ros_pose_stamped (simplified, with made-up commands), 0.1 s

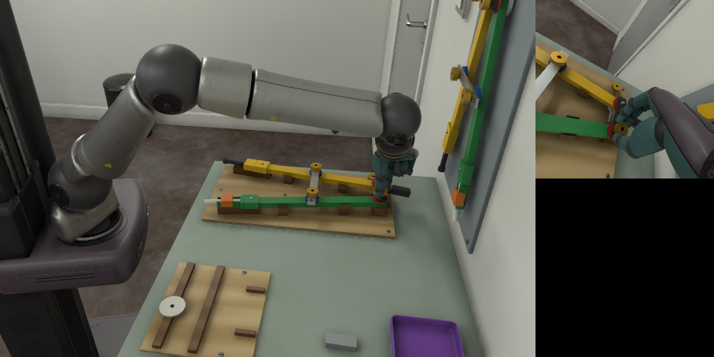R 651 -41 66, 0 -1 -100, 46 89 -1, 15, tips 16 32 124, 24 61 125, 6 62 126, -10 42 56, -22 42 51. Base. Camera 334 -785 593, 9 83 -54, 99 -12 -1
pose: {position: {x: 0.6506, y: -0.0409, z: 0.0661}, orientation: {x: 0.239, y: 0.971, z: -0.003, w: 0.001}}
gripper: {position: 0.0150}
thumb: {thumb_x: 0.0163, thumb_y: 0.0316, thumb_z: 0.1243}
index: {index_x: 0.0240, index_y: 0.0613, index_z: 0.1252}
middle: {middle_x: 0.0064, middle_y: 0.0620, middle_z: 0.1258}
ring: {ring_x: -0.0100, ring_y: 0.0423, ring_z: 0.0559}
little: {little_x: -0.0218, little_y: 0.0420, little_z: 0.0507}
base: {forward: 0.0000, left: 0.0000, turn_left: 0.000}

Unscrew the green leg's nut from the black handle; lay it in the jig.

pose: {position: {x: 0.6503, y: -0.0429, z: 0.0644}, orientation: {x: 0.031, y: 1.000, z: 0.001, w: 0.000}}
gripper: {position: 0.0144}
thumb: {thumb_x: 0.0163, thumb_y: 0.0301, thumb_z: 0.1244}
index: {index_x: 0.0240, index_y: 0.0618, index_z: 0.1252}
middle: {middle_x: 0.0064, middle_y: 0.0626, middle_z: 0.1258}
ring: {ring_x: -0.0101, ring_y: 0.0425, ring_z: 0.0557}
little: {little_x: -0.0214, little_y: 0.0416, little_z: 0.0513}
base: {forward: -0.0002, left: -0.0001, turn_left: 0.000}
